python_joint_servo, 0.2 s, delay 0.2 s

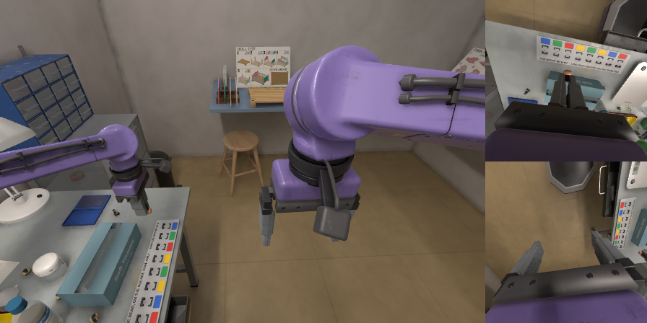R joints 152 39 68 116 -5 -110 103, 342 -107 376, 0 0 -100, 0 100 0, 94. L joints 124 34 47 82 -32 -89 148, 575 238 190, -1 0 -100, -100 2 1, 9. Torso joints 688. Base. Camera 137 -6 668, 80 -6 -60, -7 -100 0
right.servo_j([2.651, 0.685, 1.182, 2.027, -0.089, -1.914, 1.789])
right.gripper.move(0.094)
left.servo_j([2.160, 0.601, 0.816, 1.439, -0.563, -1.554, 2.577])
left.gripper.move(0.009)
torso.move(0.688)
base.move(0.000, 0.000, 0.000)

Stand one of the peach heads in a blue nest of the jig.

left.servo_j([1.804, 0.420, 0.860, 1.047, -0.650, -1.393, 2.375])
left.gripper.move(0.007)
